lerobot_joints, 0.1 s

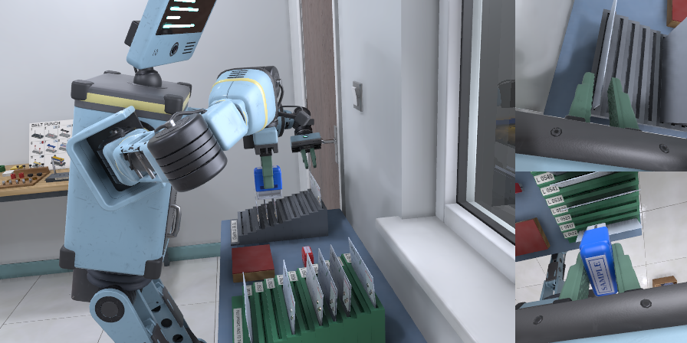R joints 125 65 -86 131 112 -100 -111, 321 -269 370, 0 1 -100, -1 -100 -1, 26. L joints 78 57 -61 53 -60 91 -100, 524 435 197, 3 -71 -70, -100 0 -5, 18. Torso joints 489. Base. Camera 260 -1280 681, 4 96 -27, 99 -6 -8
{"right_j1.pos": 125.0, "right_j2.pos": 64.9, "right_j3.pos": -86.5, "right_j4.pos": 131.3, "right_j5.pos": 111.5, "right_j6.pos": -100.0, "right_j7.pos": -110.9, "right_grip.pos": 24, "left_j1.pos": 77.6, "left_j2.pos": 56.6, "left_j3.pos": -60.5, "left_j4.pos": 52.5, "left_j5.pos": -60.1, "left_j6.pos": 91.0, "left_j7.pos": -99.8, "left_grip.pos": 17, "t1.pos": 488.5, "forward.pos": 0.0, "left.pos": 0.0, "turn_left.pos": 0.0}

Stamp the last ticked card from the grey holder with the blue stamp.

{"right_j1.pos": 125.0, "right_j2.pos": 64.9, "right_j3.pos": -86.5, "right_j4.pos": 131.2, "right_j5.pos": 111.5, "right_j6.pos": -100.0, "right_j7.pos": -110.9, "right_grip.pos": 0, "left_j1.pos": 76.1, "left_j2.pos": 55.8, "left_j3.pos": -60.7, "left_j4.pos": 51.2, "left_j5.pos": -60.5, "left_j6.pos": 89.9, "left_j7.pos": -101.4, "left_grip.pos": 17, "t1.pos": 488.5, "forward.pos": 0.0, "left.pos": 0.0, "turn_left.pos": 0.0}
